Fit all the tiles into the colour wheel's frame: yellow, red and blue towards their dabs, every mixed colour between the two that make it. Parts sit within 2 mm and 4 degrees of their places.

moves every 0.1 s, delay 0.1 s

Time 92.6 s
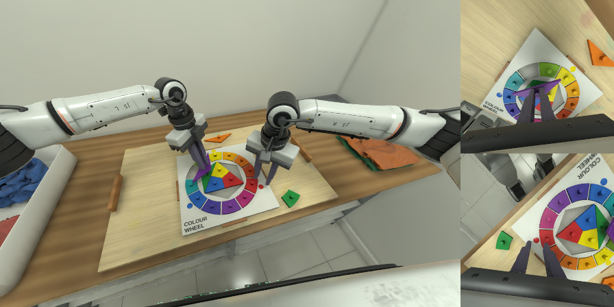C547 R529611320500600500421500561032e603544298 L478609331517598489557500582012e412538289

R526500489500519500500 L528501473499540500500
R525501489500520500500 L527502474500539500500
R525502489499520499500 L523506477500534500500
R525503489499519499500 L518510482500527500500
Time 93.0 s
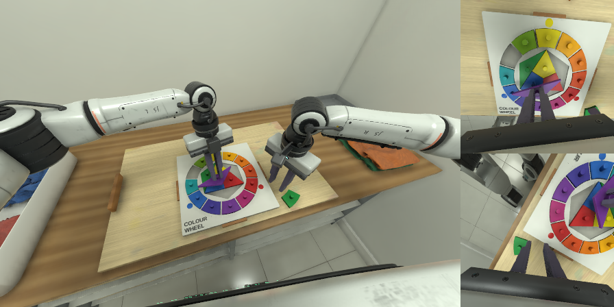C547 R540612315500600501443499582032e613544290 L491610319507598481594500535012e424539292

R523504491500517500500 L511513489500517500500
R520505492500514500500 L506514494500508500500
R514504494500510500500 L502511498500503499500
R508502496500506500500 L500507500
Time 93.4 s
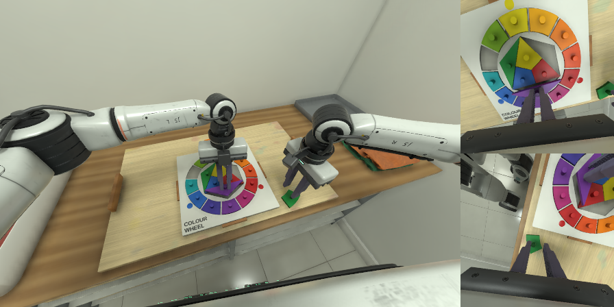C547 R550613311500600500465500594032e620543282 L495615315502598479599500513012e428542293

R503501498 L500503500500500500500
hold
hold
hold
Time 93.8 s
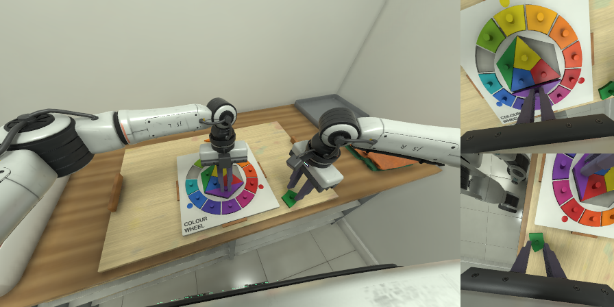C547 R551614310500600500468500595032e621543281 L495617315503598479599500513012e428542293

R500506500e499497501 L500502500
R500512500500501500500e498501501 L499503500
R500515500e497505501 L499505500
R500516500 L500506501
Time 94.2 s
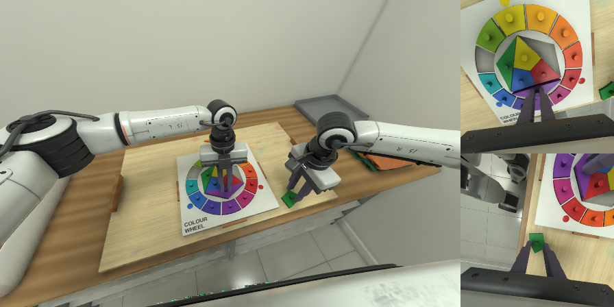C547 R551617310500600500469500595032e620544282 L495618315503598479599500513012e428543293

R500511500500500500500 L500505501
R500507500 L500504500
hold
hold
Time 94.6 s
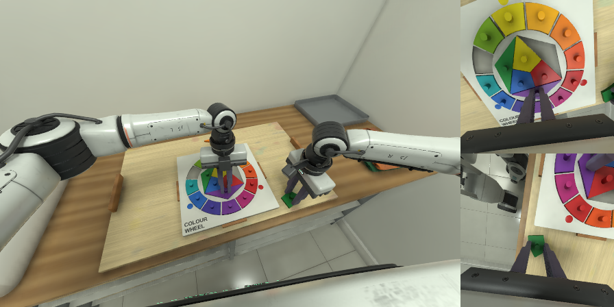C547 R551623310500600500469500595032e620546282 L495620315503598479599500513012e428544293

hold
R500500500500500500468 L500500500500500500520
hold
hold
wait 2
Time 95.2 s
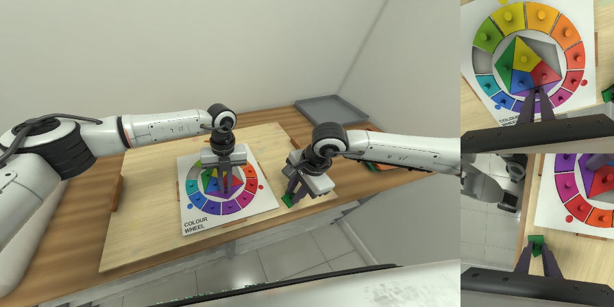C547 R551623310500600500469500595012e620546282 L495621315503598479599500513022e428544293

hold
R500496500 L500498500
R500491500 L500494500
R497484501500502500500 L496489499500499500500
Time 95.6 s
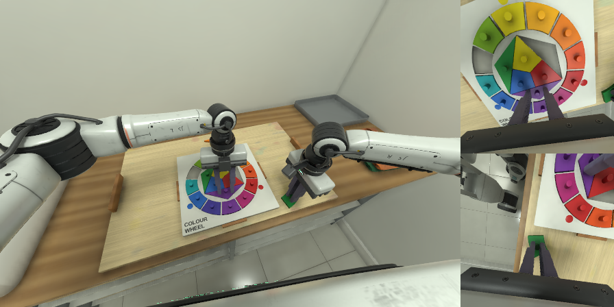C547 R551621310500600500469500595012e620545282 L495620315503598479599500513032e428543293

R491478502500507500500 L490483499501497500500
R482477505500515500500 L480481499501494500500
R471482508500524500500 L468483498502491500500
R460489511500532500500 L456487497503488501500
